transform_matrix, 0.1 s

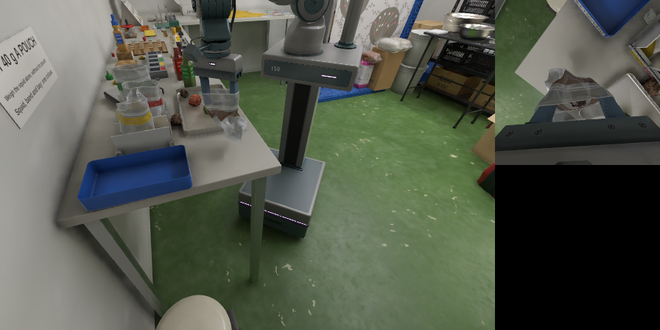R 546 -98 963, 1 1 -100, 4 -100 -1, 66. Base. Camera 1029 191 1236, -69 -30 -66, -40 92 0
matrix: 0.999 0.039 0.010 0.546 0.039 -0.999 0.008 -0.098 0.011 -0.007 -1.000 0.963; gripper: 0.066
base: 0.000 0.000 0.000

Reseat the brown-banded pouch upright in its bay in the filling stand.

matrix: 0.975 0.221 0.009 0.545 0.221 -0.975 0.009 -0.097 0.011 -0.007 -1.000 0.963; gripper: 0.069
